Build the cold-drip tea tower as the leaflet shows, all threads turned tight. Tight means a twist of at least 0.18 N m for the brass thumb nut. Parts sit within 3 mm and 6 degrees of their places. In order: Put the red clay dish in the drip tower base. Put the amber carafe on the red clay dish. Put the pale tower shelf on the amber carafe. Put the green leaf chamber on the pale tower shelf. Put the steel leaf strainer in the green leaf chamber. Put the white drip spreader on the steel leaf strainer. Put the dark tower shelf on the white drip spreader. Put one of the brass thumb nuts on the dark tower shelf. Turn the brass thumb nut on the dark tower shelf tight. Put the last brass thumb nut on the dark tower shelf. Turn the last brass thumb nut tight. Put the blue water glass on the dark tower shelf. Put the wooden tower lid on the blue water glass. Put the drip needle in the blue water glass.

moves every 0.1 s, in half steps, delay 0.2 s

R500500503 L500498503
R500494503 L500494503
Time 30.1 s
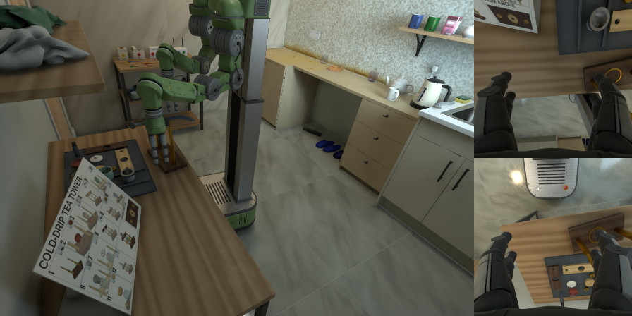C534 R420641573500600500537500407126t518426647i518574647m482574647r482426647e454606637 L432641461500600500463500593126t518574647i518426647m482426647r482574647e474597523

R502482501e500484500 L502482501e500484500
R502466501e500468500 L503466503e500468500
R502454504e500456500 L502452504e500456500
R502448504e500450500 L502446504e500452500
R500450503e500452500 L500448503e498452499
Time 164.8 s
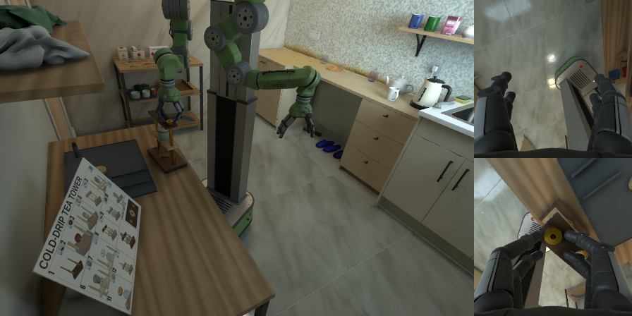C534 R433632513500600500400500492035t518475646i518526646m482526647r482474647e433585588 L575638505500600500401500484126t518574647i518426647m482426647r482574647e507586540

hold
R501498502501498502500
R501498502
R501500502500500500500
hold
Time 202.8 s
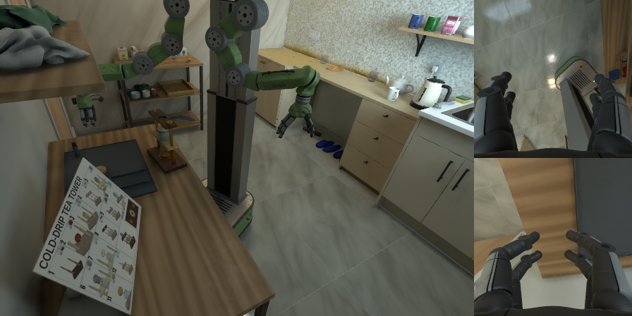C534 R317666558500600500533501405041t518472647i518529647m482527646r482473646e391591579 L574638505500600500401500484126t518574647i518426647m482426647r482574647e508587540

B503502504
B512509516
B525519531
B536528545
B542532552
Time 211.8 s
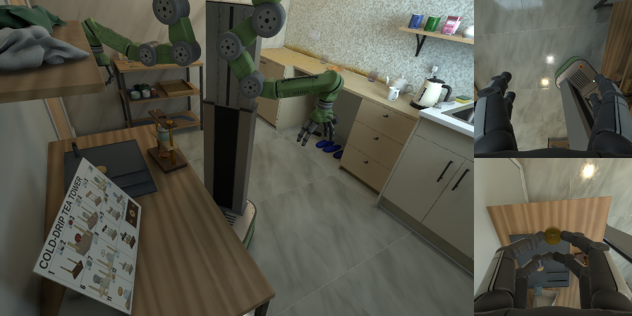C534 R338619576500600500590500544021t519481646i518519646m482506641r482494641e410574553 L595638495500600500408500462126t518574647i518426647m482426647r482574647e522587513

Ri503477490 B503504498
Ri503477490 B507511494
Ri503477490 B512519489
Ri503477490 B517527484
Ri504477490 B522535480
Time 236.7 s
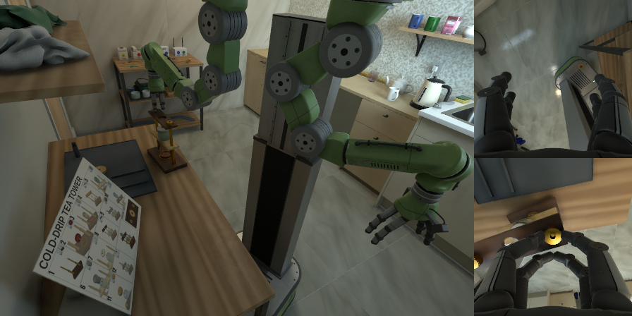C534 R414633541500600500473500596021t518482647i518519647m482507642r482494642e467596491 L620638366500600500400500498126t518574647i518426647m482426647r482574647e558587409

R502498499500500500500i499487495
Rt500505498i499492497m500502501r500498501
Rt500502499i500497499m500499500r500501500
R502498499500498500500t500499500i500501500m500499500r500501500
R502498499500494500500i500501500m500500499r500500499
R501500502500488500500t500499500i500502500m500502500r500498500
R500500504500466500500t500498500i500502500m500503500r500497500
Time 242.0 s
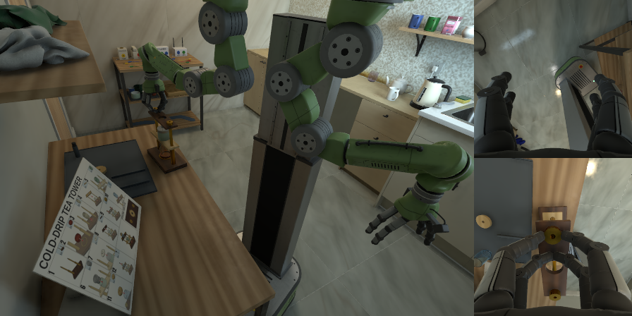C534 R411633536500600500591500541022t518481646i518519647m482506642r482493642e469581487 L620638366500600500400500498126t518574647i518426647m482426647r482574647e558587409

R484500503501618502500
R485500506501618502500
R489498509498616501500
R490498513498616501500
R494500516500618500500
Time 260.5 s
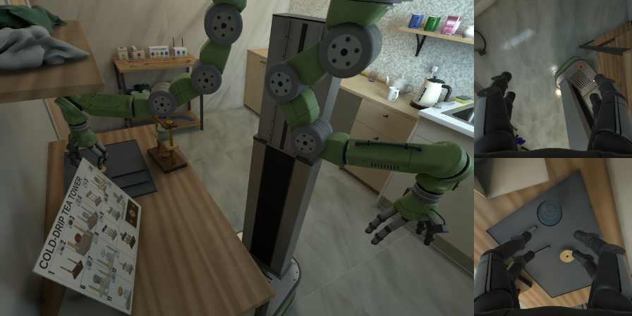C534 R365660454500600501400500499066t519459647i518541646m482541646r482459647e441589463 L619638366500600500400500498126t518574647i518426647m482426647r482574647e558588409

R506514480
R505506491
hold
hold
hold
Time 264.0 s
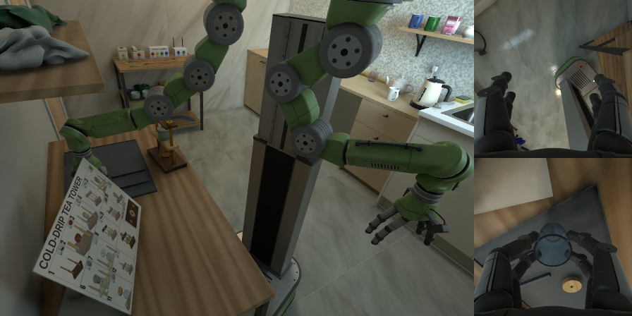C534 R367679447500600500400500496041t519472646i518529646m482529646r482471646e439591460 L619638366500600500400500498126t518574647i518426647m482426647r482574647e558588409

R492448512500502500500
R486436523500504500500
R484424539500508500500
R486418554502514499500
R497416564502520499500
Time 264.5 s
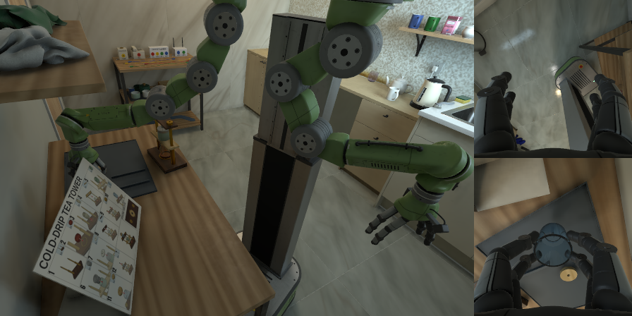C534 R365667451500600499400500498041t519472646i518529646m482529646r482471646e440590462 L620638366500600500400500498126t518574647i518426647m482426647r482574647e558588409

R509416572500524500500
R524422575500526500500e519488529
R534428574501526497500e525486528
R545434574501524497500
R554438575502524499500
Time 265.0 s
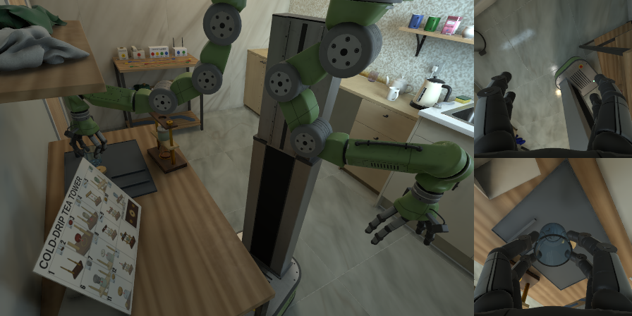C534 R366645469499600499402500518041t519472646i518529646m482529646r482471646e444587470 L619637366500600500400500498126t518574647i518426647m482426647r482574647e558587409

R560442574500526500500
R564446573499526498500
R568450571501526497500
R571452569501526497500
R575454568501526497500e549474513
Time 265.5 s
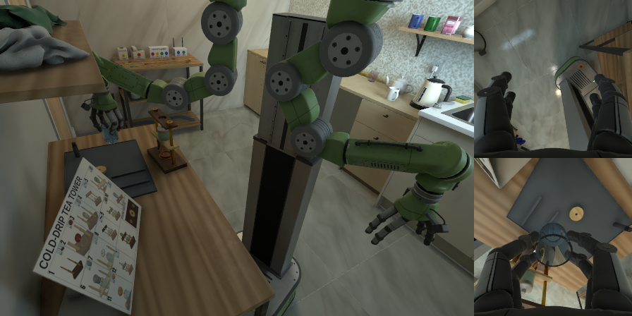C534 R381630488499600499408499540041t519472646i518529646m482529646r482471646e456586476 L619638366500600500400500498126t518574647i518426647m482426647r482574647e558587409

R575456568501524497500e550462509
R577458567501524497500e551460506
R579460566501526497500e546466506
R580466568501526497500e542474506
R578478569501522497500
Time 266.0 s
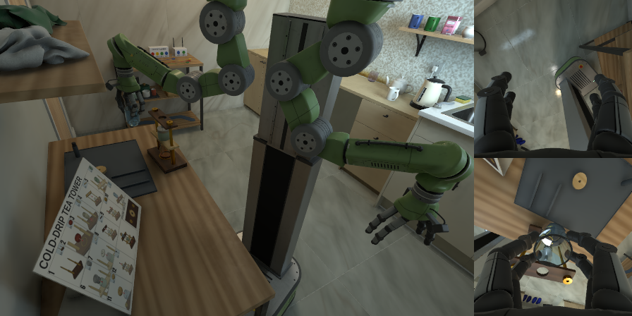C534 R400618506499600499420499560041t519472646i518529646m482529646r482471646e470579478 L620638366500600500400500498126t518574647i518426647m482426647r482574647e558587409

R572492560501516497500
R563504551501512497500
R549510538
R533510525
R518506512
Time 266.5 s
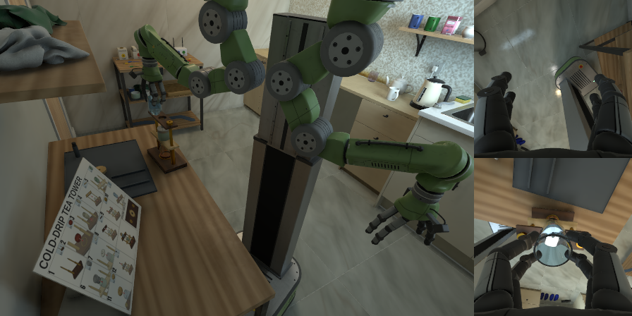C534 R419615521499600499431500572041t519472646i518529646m482529646r482471646e478577478 L620638366500600500400500498126t518574647i518426647m482426647r482574647e558587409

R506502504
hold
hold
hold
hold
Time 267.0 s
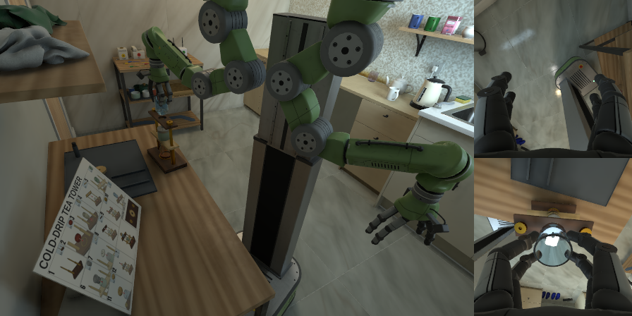C534 R422616524500600500431500572041t519472646i518529646m482529646r482471646e479578478 L620638366500600500400500498126t518574647i518426647m482426647r482574647e558587409

hold
R499500498
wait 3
R502500499
R502504499
R500508500
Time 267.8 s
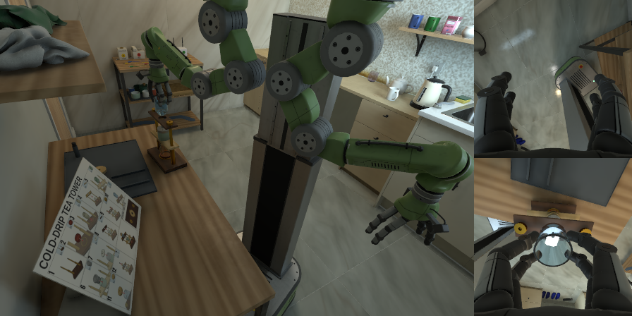C534 R422616524500600500431500572041t519472646i518529646m482529646r482471646e479578478 L620638366500600500400500498126t518574647i518426647m482426647r482574647e558587409

R500510500
R500510500
R500510500
R502510499
R502510499
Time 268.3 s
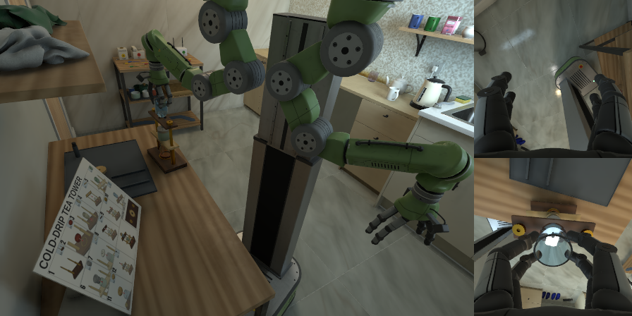C534 R421619524500600500431500572041t519472646i518529646m482529646r482471646e479580478 L620638366500600500400500498126t518574647i518426647m482426647r482574647e558587409

R502508499
R500508500
R500508500
R500508500
R502510499
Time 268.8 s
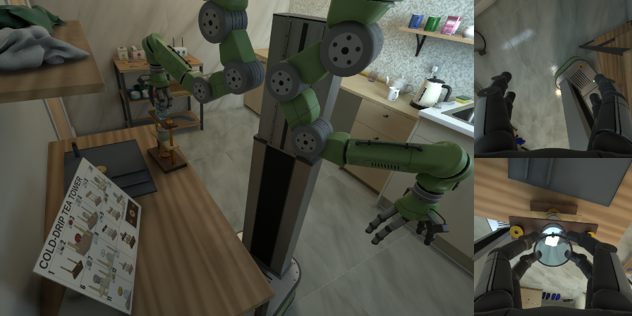C534 R421622524500600500431500572041t519472646i518529646m482529646r482471646e479582478 L620638366500600500400500498126t518574647i518426647m482426647r482574647e558587409

R502510499
R502508499
R502510499t499509498i501485496m501485496r501515496
R500510500
R500508500
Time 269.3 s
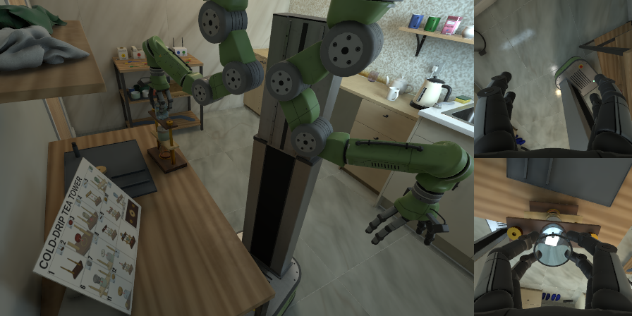C534 R422625524500600500431500572041t519472646i518529646m482529646r482471646e479584478 L620638366500600500400500498126t518574647i518426647m482426647r482574647e558587409

R502508499
R500498500
R500496500
hold
hold
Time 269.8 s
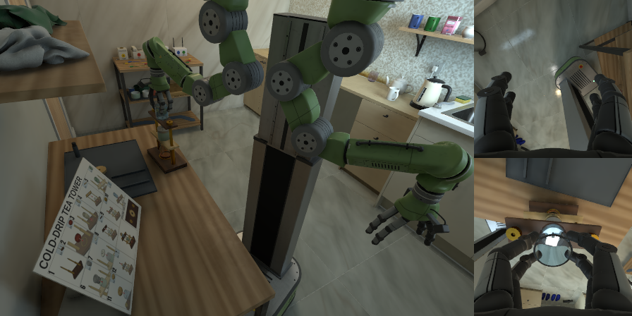C534 R421625524500600500431500572041t519472646i518529646m482529646r482471646e479584478 L620638366500600500400500498126t518574647i518426647m482426647r482574647e558587409

hold
hold
R504496498t500507499i501490498m501489498r501511498
Rt500502500i500497500m500497500r500503500
Rt500499500i500501500m500501500r500499500
Rt500499500i500501500m500501500
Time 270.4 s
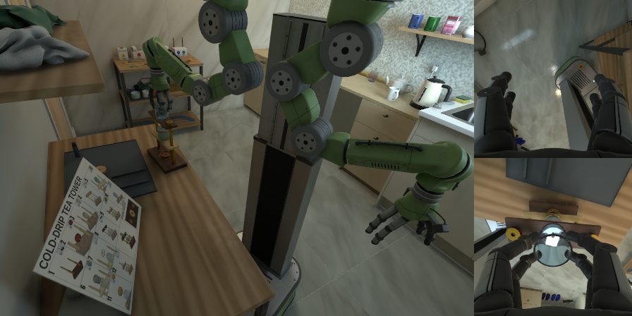C534 R422625524500600500431500572041t519471646i518529646m482529646r482471646e479584478 L620638366500600500400500498126t518574647i518426647m482426647r482574647e558587409

Rt500498500i500502500m500502500r500499500
Rt500498500i500502500m500502500r500498500
Rt500493500i500506500m500506500r500494500
Rt500491500i500509500m500509500r500490500
Rt500492500
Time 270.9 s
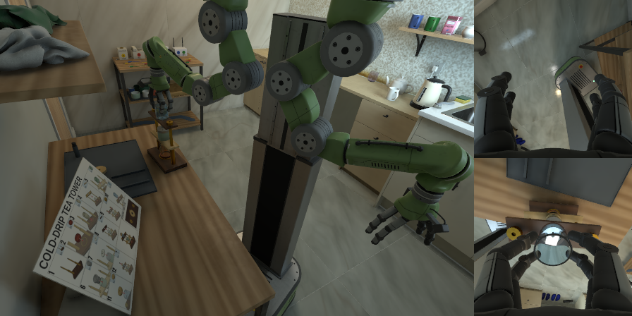C534 R422624524500600500431500572047t519468647i518532646m482532646r482468647e479584478 L620638366500600500400500498126t518574647i518426647m482426647r482574647e558587409

Rr500495500
hold
hold
R500496500i500501500m500501500
R500480500
R500462500
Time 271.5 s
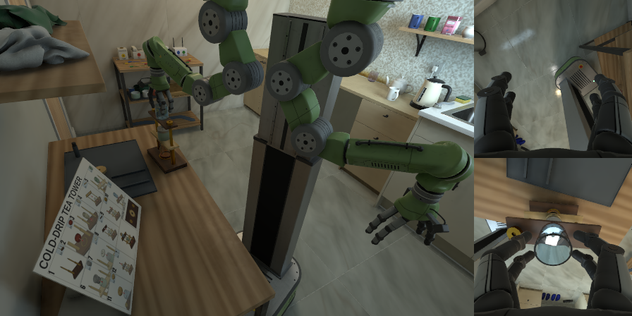C534 R422624524500600500431500572065t519460647i518540646m482540646r482460647e479584478 L620638366500600500400500498126t518574647i518426647m482426647r482574647e558587409

R497454499
R491454500
R470460496498498501500
R448466490498494501500
R437480479500488500500
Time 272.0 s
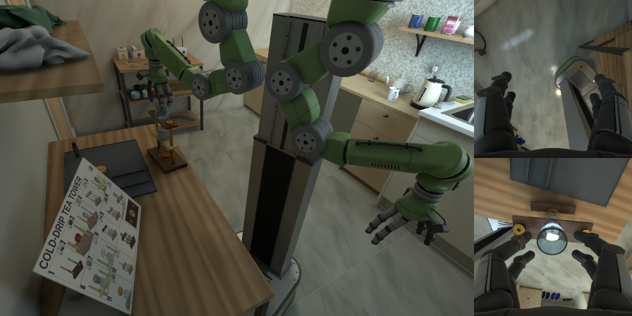C534 R420614524500600500431500572065t519459647i518541646m482541646r482460647e476576480 L620638366500600500400500498126t518574647i518426647m482426647r482574647e558587409

R437494466500484500500
R444512452501478502500
R454526444501472502500
R466540436501470502500e495522483
R476550434501470502500e508518477
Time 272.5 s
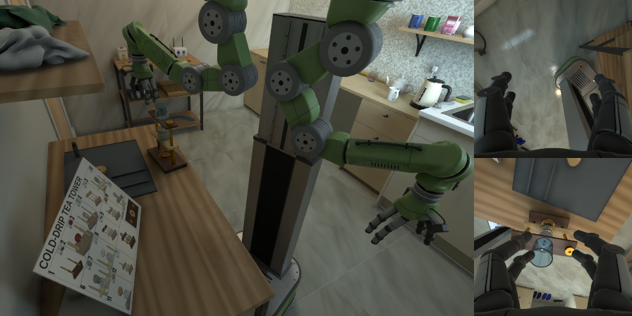C534 R404613515500600500421500561065t519459647i518541646m482541646r482460647e468577481 L619638366500600500400500498126t518574647i518426647m482426647r482574647e558587409

R487552440498478501500e511526480 Le500498500
R496548451498488501500e513530484 Le500496500
R500536465499494503500
R501524478
R502512488
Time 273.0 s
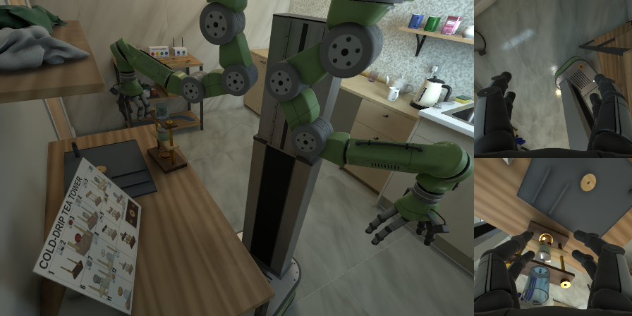C534 R399626500500600500410500544065t519459647i518541646m482541646r482460647e470583476 L620638366500600500400500498126t518574647i518426647m482426647r482574647e558587409

R503504497500500500500
hold
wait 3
R500500500
R500502500
hold
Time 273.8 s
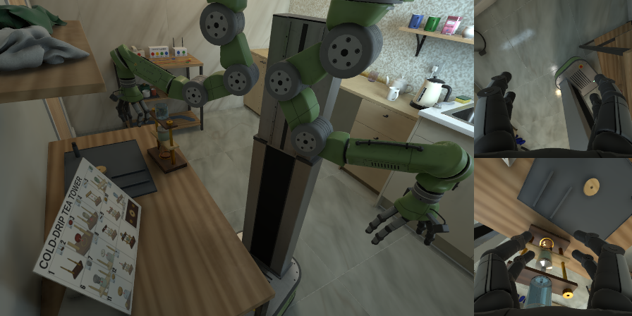C534 R399628498499600500410500544065t519459647i518541646m482541646r482460647e471584475 L620638366500600500400500498126t518574647i518426647m482426647r482574647e558587409

R503500501
hold
hold
B499498500
B497493500
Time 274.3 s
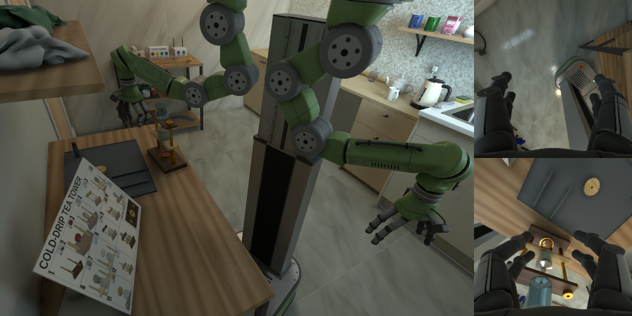C534 R399629498499600500410500544065t519459647i518541646m482541646r482460647e471584475 L620638366500600500400500498126t518574647i518426647m482426647r482574647e558587409

B495486500
B492478501
B489471501
B486464501
B484458501
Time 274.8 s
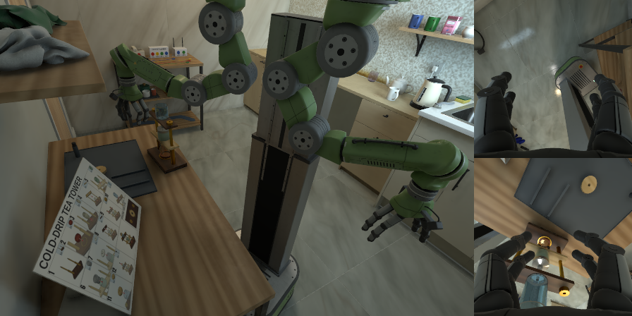C534 R396628503499600500410499543065t519459647i518541646m482541646r482460647e466584483 L617638371500600501400500497126t518574647i518426647m482426647r482574647e553587418

B481453501
B480448501
B478444501
R499500503 B477441502
B476439502
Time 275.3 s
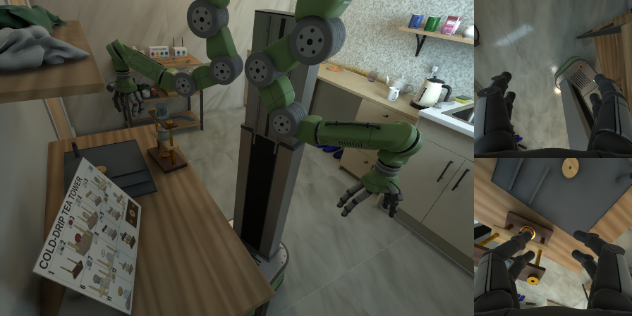C534 R383629527499600500410499543065t519459647i518541646m482541646r482460647e453584508 L604638396500600500400500497126t518574647i518426647m482426647r482574647e540587442

B476437502
B476437501
B476437501
B476439501
B477441502
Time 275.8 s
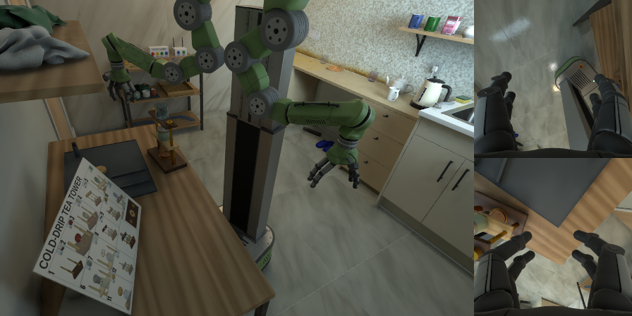C534 R366629558500600500410500543065t519459647i518541646m482541646r482460647e436584539 L587638428500600500400500497126t518574647i518426647m482426647r482574647e524587474

B479444502
B480448501
B481453501
B484459501
B487464501
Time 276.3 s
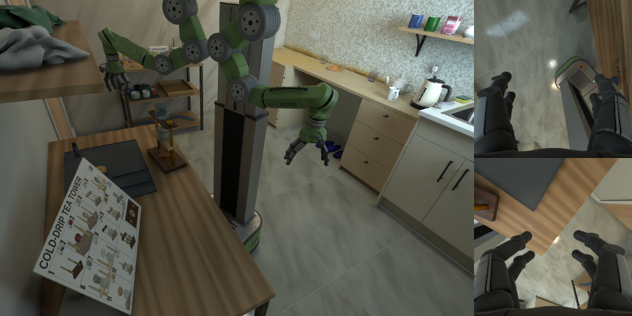C534 R350629586500600499409500542065t519459647i518541646m482541646r482460647e421584567 L572637458500600500400500496126t518574647i518426647m482426647r482574647e509587502

B489471501
B491478501
B494486500
B497493500
hold
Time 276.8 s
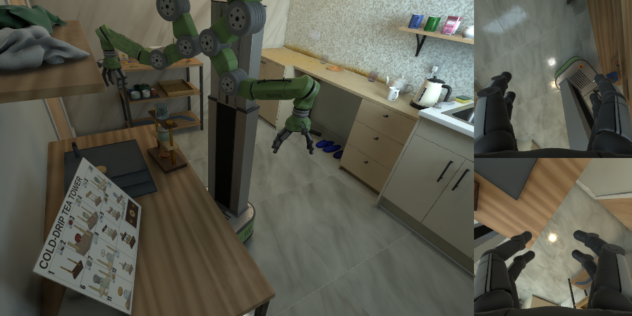C534 R341629601500600499409500542065t519459647i518541646m482541646r482460647e413584580 L564637473500600500400500496126t518574647i518426647m482426647r482574647e502587515

hold
hold
hold
hold
hold
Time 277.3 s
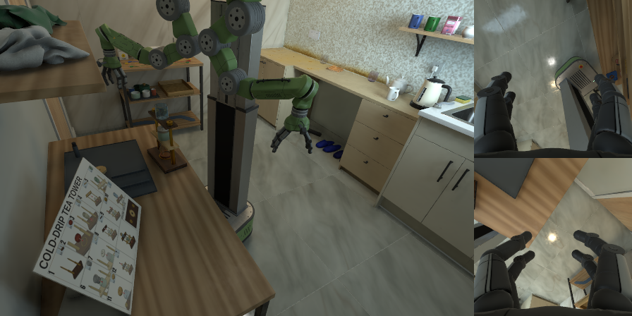C534 R341629601499600500409500542065t519459647i518541646m482541646r482460647e413584580 L564638473500600500400500496126t518574647i518426647m482426647r482574647e501587516

hold
hold
hold
R496504480
R490512459500498500500
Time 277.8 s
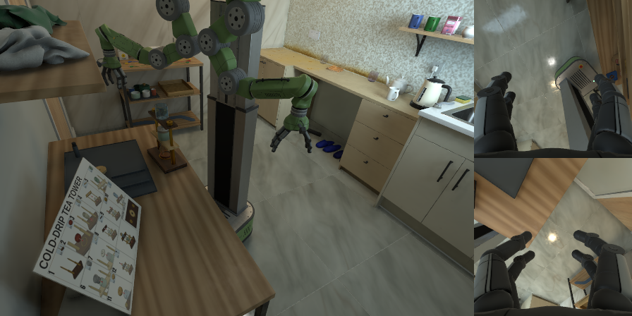C534 R341629602500600500409500542065t519459647i518541646m482541646r482460647e413584580 L564638474500600500400500496126t518574647i518426647m482426647r482574647e501587516

R482522436500492500500
R479528418500486500500
R483532405500480500500
R488534401498472501500
R495534398498468501500
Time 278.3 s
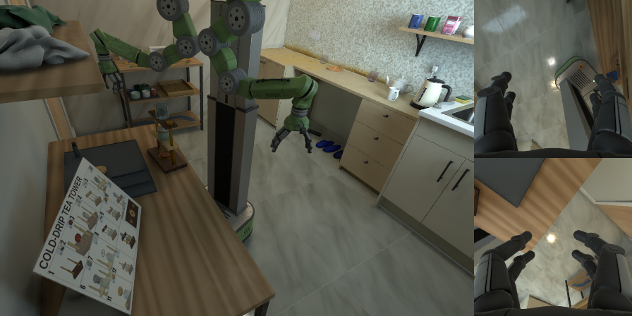C534 R337634586500600500406500535065t519459647i518541646m482541646r482460647e411588576 L564638474500600500400500496126t518574647i518426647m482426647r482574647e501587516

R501532398498466501500
R507532400498468501500
R511532400498468501500e506510478
R516532401499466503500e506506478
R520534401498466501500
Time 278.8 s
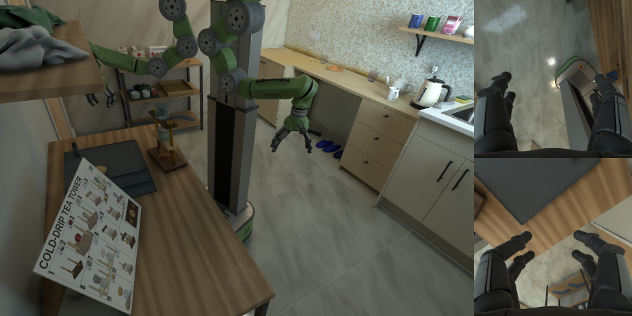C534 R336643559500600500400500506065t519459647i518541646m482541646r482460647e411592570 L564638474500600500400500496126t518574647i518426647m482426647r482574647e501587516

R523532402498468501500
R523532402498466501500
R523532402498466501500
R525530401498468501500
R525532403498468501500
